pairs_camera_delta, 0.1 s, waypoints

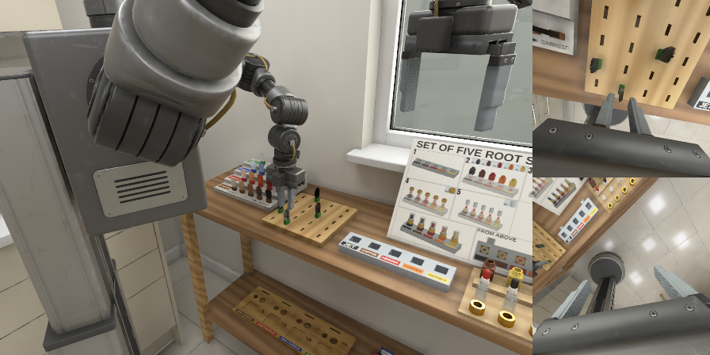R 233 -88 438, 6 91 41, 38 36 -85, 110. L 62 80 1016, 6 91 41, 76 23 -61, 25. Base. Camera 584, -6 -91 -41

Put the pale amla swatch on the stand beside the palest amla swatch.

R: position x=+0 y=+0 z=+0 | L: position x=+0 y=+0 z=+0 | base forward=+0 left=+0 turn_left=+0.0
